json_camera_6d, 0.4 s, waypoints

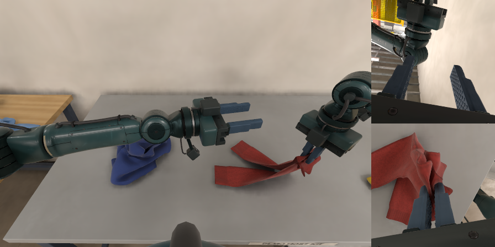R 332 91 485, 0 75 66, 49 57 -66, 7. L 143 -19 399, 99 -12 12, -17 -65 74, 50. Base. Head 0 41. Camera 736, 0 -75 -66
{"right": {"position": [0.332, 0.091, 0.485], "rotation": [0.872, -0.320, 0.370, 0.489, 0.573, -0.657], "gripper": 0.007}, "left": {"position": [0.143, -0.019, 0.399], "rotation": [0.010, 0.750, 0.661, -0.168, -0.651, 0.741], "gripper": 0.050}, "base": [0.000, 0.000, 0.000], "head": [0.002, 0.720]}

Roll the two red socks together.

{"right": {"position": [0.309, 0.043, 0.463], "rotation": [0.913, -0.266, 0.311, 0.409, 0.598, -0.689], "gripper": 0.005}, "left": {"position": [0.143, -0.018, 0.399], "rotation": [0.012, 0.749, 0.663, -0.166, -0.652, 0.740], "gripper": 0.050}, "base": [-0.001, 0.000, 0.000], "head": [0.001, 0.721]}
